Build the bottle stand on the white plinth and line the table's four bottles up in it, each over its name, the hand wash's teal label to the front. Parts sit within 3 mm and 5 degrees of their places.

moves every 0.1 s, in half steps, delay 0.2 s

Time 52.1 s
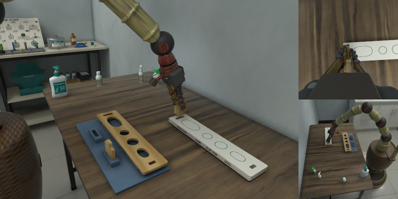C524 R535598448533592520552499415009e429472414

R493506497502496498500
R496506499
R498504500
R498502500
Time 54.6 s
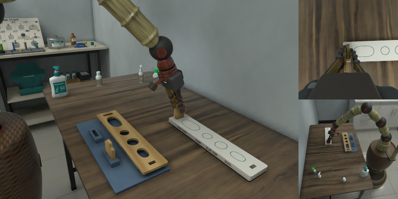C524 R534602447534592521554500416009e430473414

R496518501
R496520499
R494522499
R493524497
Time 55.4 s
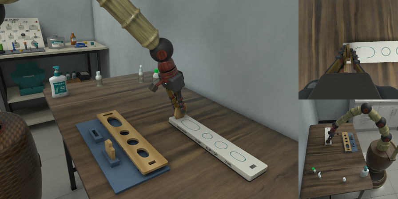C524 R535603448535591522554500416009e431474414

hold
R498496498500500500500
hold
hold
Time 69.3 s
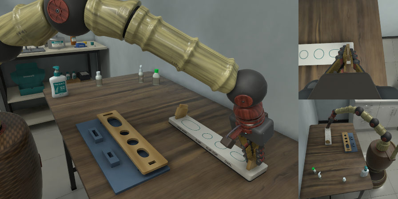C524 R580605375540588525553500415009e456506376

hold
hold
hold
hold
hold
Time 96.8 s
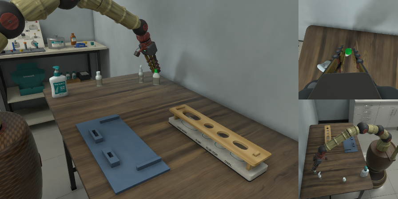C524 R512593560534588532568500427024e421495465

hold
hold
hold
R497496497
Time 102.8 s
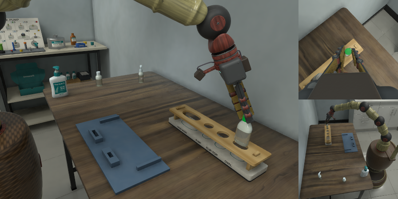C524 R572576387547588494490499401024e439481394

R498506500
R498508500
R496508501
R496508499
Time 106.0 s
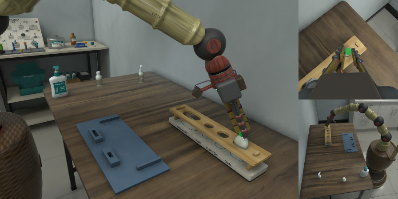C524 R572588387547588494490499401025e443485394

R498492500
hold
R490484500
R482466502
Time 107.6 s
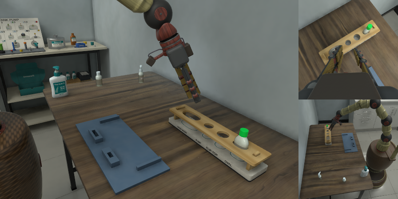C524 R533572421547588502507499400040e409459405

R419500588500488502500
R419502588500488502500
R419502588501488504500
R419502586501488504500
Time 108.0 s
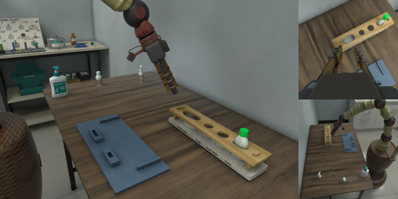C524 R518573437546589505514498401040e399455409

R421502586502488502500
R421502586502488502500
R419502586500488502500
R419502586500488502500
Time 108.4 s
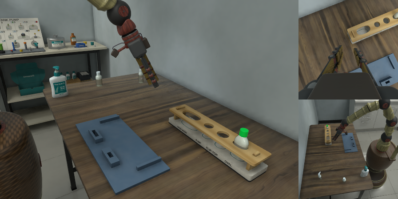C524 R501574455545589509522499402040e390453413

R421504586500488502500
R421504586500488502500
R421502588502488502500
R421502586503488503500
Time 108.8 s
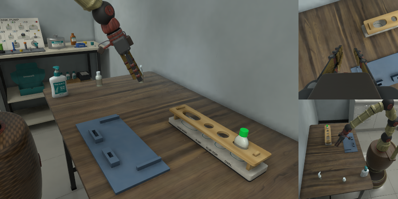C524 R484575473543589512530498405040e383453416

R421502586501488504500
R421502586500488502500
R421502586502488502500
R421502586502488502500
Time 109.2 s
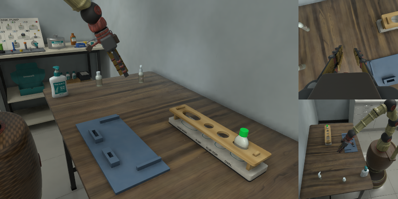C524 R467576492541590515538498407040e379453420

R421502586500488502500
R421502586501488504500
R421502586503488503500
R421504586502488502500
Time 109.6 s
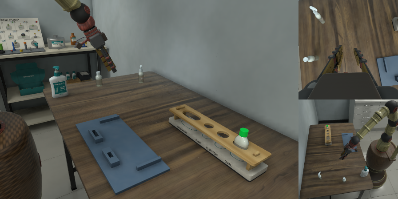C524 R451577510540590518545498411040e376454426

R423506585500488502500
R423508587500488502500
R428514588502488502500
R434522587502488502500
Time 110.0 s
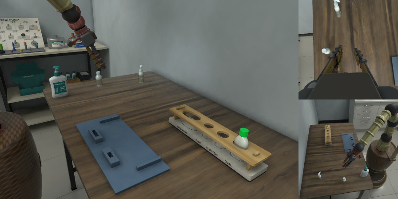C524 R432579531537590522553498415040e373457435

R447532575500490502500
R472536556500492502500
R491532531502494502500
R500514510
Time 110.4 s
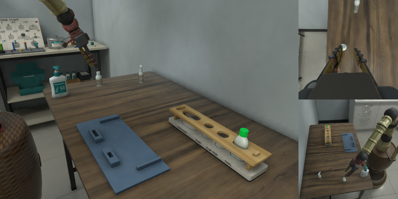C524 R421585546535591523558498419040e372463447

hold
hold
R500498498
hold
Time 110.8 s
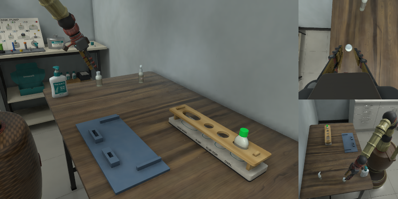C524 R421588548534591525560499420040e373464449

hold
R501496496
hold
R501496496
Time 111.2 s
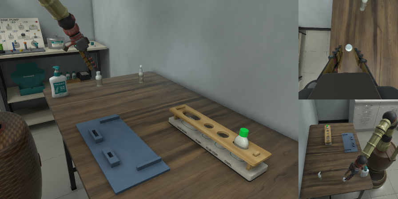C524 R421588549534591525560499420040e373464449

hold
hold
R509508502502498500500
R516520507
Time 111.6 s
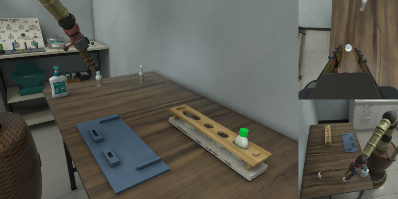C524 R421588548534591525560499420040e373464449

R518528508
R514526507502500500489
R509522504
R506516501
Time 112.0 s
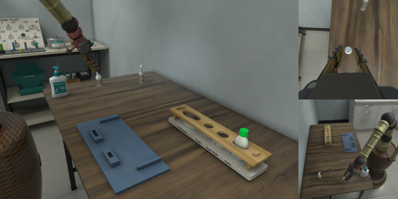C524 R425594550534590526561500421040e375467453

R504506501
hold
R500496498
R499496496500500500489
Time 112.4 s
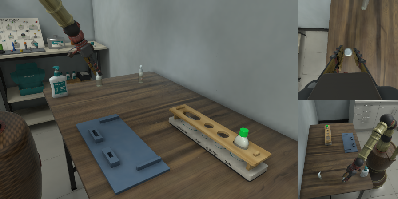C524 R426596551534590527561500421029e376468454

hold
R500496498
hold
hold
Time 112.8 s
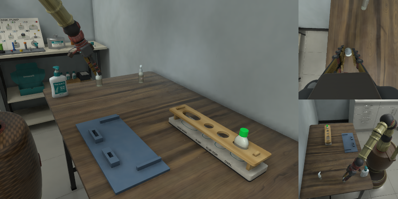C524 R426597551534590526561500421023e376468454

hold
hold
hold
R497494497
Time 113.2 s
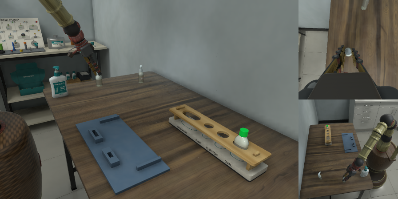C524 R426597551534590526561500421022e376468454

hold
hold
hold
R501478496
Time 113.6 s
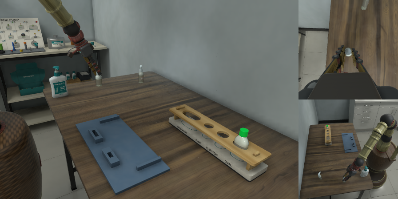C524 R426596551534590527561500421022e376468454

R506458490500502500500
R522440472500508500500
R542438450500512500500
R560446431500514500500
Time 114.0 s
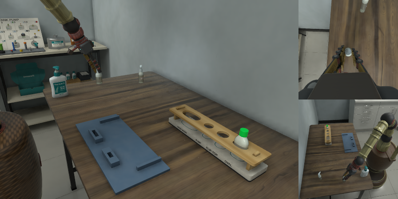C524 R428590549535590526559500419022e376465450

R570458419500514500500
R575470415498514498500
R575476415498516498500
R575482415498516498500
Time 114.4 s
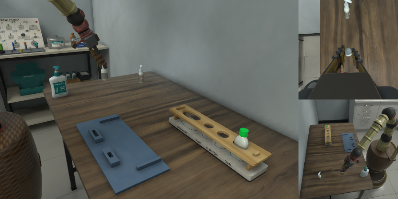C524 R442581533537590523551501414022e378459439

R575484415500514498500
R577486413500514498500
R577488413500516498500
R577488413498516500500
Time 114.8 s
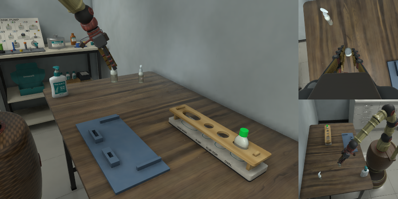C524 R458578516539590518542500409022e381457431

R575488413498516500500
R575488415498516498500
R575490413500514498500
R577488413500514498500
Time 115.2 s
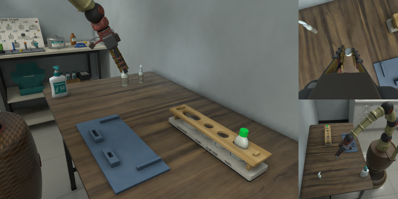C524 R474576498541590513531500405022e385456425

R577488413500514498500
R577488415498516498500
R575490413498516498500
R575488413498516498500
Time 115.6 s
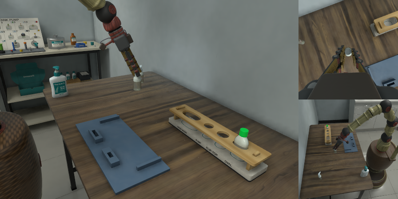C524 R490575480542590509521500402022e390456421

R577486413500514498500
R577488415500514498500
R577488415500514498500
R575488413498516498500
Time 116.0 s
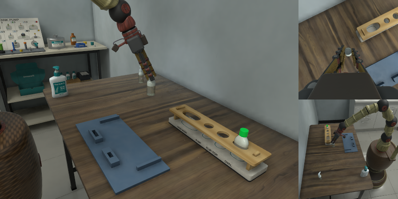C524 R507573462543590504511500401022e396457417

R575488413498516498500
R575488415500516498500
R575486415500514498500
R573488416498514498500
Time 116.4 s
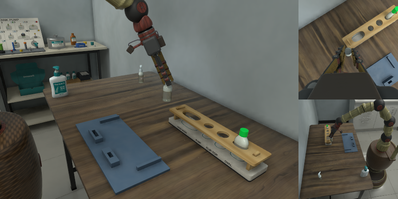C524 R523571445543590499500499400022e405460414

R573488416498514498500
R575488415500514498500
R575490415500516498500
R573494416500516498500
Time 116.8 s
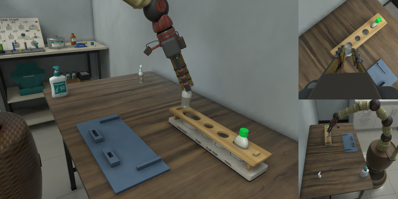C524 R539569427543590495490499401022e415464409

R574498418498514498500
R570508419498514498500
R565518426500514498500
R547530446500512498500
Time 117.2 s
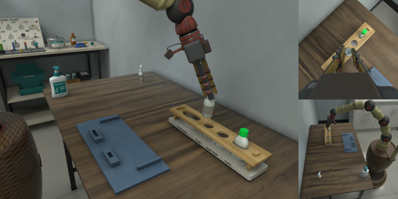C524 R555570409541590490479498402022e428472405

R528532469500508498500
R508520490
hold
hold
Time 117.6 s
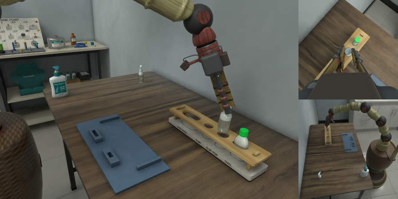C524 R563577401541590487473499404022e435478402

R496496501
hold
hold
R497496503
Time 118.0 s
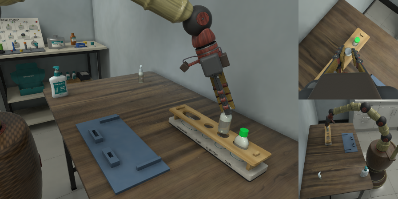C524 R563577401541590487473499404022e435478402

hold
R497496503
hold
hold
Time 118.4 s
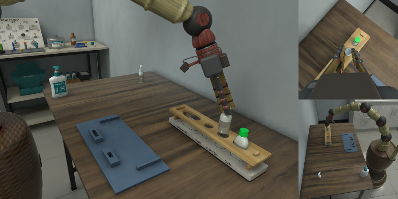C524 R563577401541590487473499404022e435478402

hold
R496500501500500498500
R497506503499500496500
R497508503
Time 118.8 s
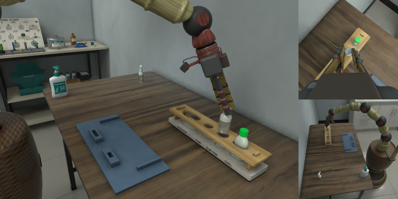C524 R563577401542590487473499404022e435478402

R498506502
R498508500
R498514500
R496524499
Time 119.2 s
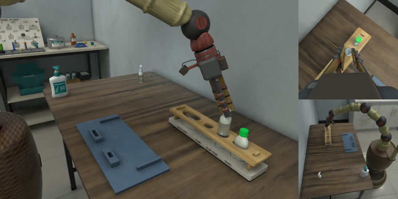C524 R563580402543589487473499404022e435479403

R496532499
R498532500
R498528500
R498520500
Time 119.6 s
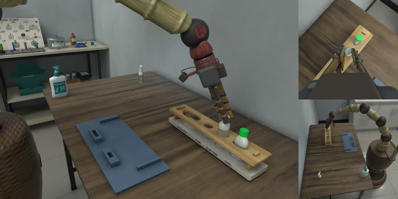C524 R563587401543590487473499404022e437481403

R496512501
R496506501
R496504501
hold
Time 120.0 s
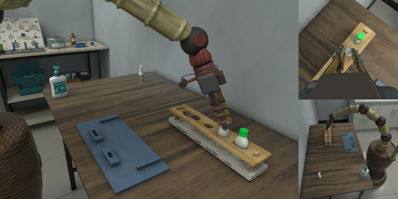C524 R563591402543589487473499404022e438483403

hold
hold
R498496500500500498515
hold
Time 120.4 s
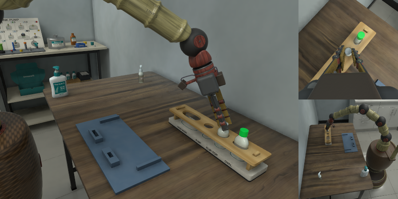C524 R563591402543590487473499404022e438483403

hold
hold
hold
hold
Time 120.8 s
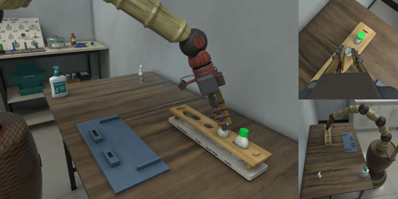C524 R563591402543589487473499404028e438483403

hold
hold
R492486502
R482466504
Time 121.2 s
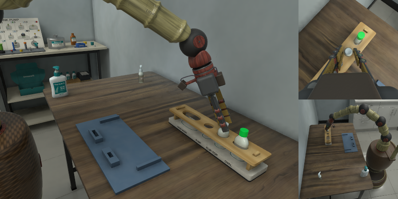C524 R563591402543589487473499404038e438483403

R471444515500496500500
R459430528500488500500
R452436550500480500500
R447450574500474500500
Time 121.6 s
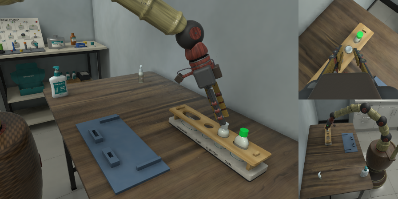C524 R558582404544589488477499403038e432476403

R447466590500470502500
R448476598500470502500
R449484602500468502500
R450490604502468502500
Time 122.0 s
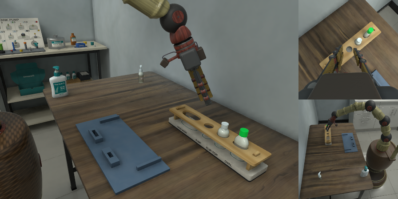C524 R547574422545589497497499400038e421468407

R452492603502468500500
R452496603500468500500
R452496605500468502500
R452498605500470502500
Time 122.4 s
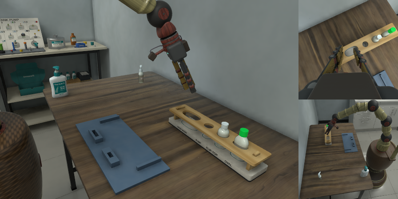C524 R537573443545589508520498402038e415465412

R454498605502468500500
R454498605502468500500
R454498603502468502500
R454498603502468502500
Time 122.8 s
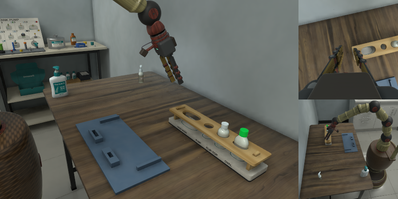C524 R528573466542589517541498409038e411464418

R454498603502468502500
R454498603500468500500
R454498603500468500500
R454496603502468500500
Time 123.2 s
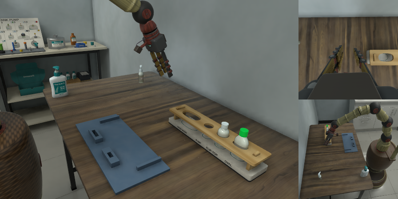C524 R517573490536589527563498423038e409465424

R453498601502470502500
R455498600502470502500
R455498602502468502500
R453498601502468500500
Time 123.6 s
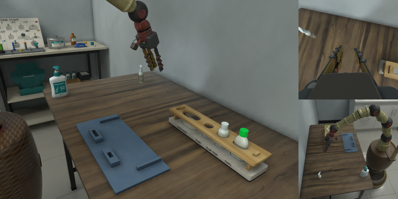C524 R508574509530589534577499436038e409467432

R453498601502468500500
R455498600502468502500
R457504600502468502500
R457508600502468500500
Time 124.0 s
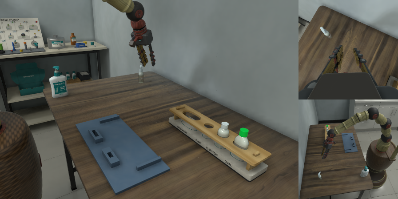C524 R499574531521589540590499456038e410471441

R458512598502470500500
R462520595502470502500
R471528580502472502500
R484532557502478500500
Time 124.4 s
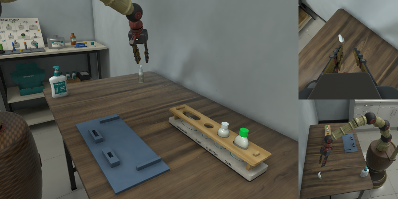C524 R489578555510590543598499480038e412479452

R494524530502488500500
R496510509
hold
hold
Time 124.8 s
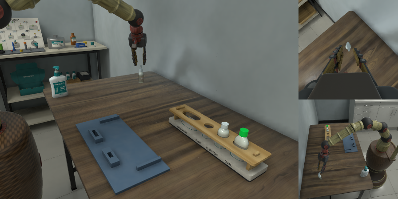C524 R488583562506589544599499487038e415485458

hold
hold
R502498498
R503496495
